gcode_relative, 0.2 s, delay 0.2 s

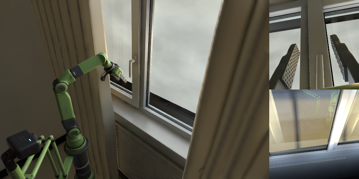R 322 197 1333, 46 37 -81, -72 69 -10, 57. Camera 383 -830 1892, 2 85 -52, 100 -2 0

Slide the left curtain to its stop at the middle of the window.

G91 G1 X-36.5 Y-18.6 Z-20.6 A1.1 B0.5 C4.1 S67.9
